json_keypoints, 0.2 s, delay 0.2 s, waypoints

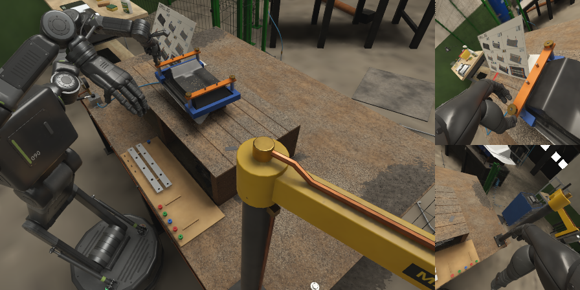R 430 71 639, 0 0 -100, 100 0 0, 96, tips 15 -12 123, 21 106 124, 4 106 125, -13 107 122, -28 104 102. L 154 660 404, 0 0 -100, 38 -93 0, 35, tips 15 -22 124, 24 -72 125, 6 -72 125, -10 -40 66, -22 -39 60. Base. Camera 885 -399 1090, -27 63 -73, 94 33 -5
{"right": {"points": [430.5, 71.6, 758.9, 372.0, 71.1, 639.1, 488.0, 71.1, 638.7], "thumb": [14.9, -12.0, 123.1], "index": [21.1, 105.6, 124.2], "middle": [3.9, 106.3, 125.3], "ring": [-12.6, 106.7, 121.6], "little": [-28.2, 104.3, 102.2]}, "left": {"points": [153.6, 660.2, 524.0, 163.9, 634.6, 404.0, 143.1, 685.4, 403.9], "thumb": [15.1, -22.0, 124.3], "index": [23.7, -71.5, 125.3], "middle": [6.4, -72.2, 125.4], "ring": [-9.7, -40.5, 66.3], "little": [-21.6, -39.1, 59.7]}, "base": [0.0, 0.0, 0.000]}

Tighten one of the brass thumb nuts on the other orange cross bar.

{"right": {"points": [429.4, 70.8, 759.2, 371.2, 70.7, 639.3, 487.2, 70.7, 639.1]}, "left": {"points": [153.8, 658.9, 520.6, 163.3, 634.1, 400.4, 143.6, 684.9, 400.7], "thumb": [14.4, -21.5, 124.3], "index": [23.7, -70.8, 125.2], "middle": [6.4, -73.1, 125.2], "ring": [-9.7, -40.6, 66.4], "little": [-21.5, -39.1, 59.7]}, "base": [0.0, 0.2, 0.000]}
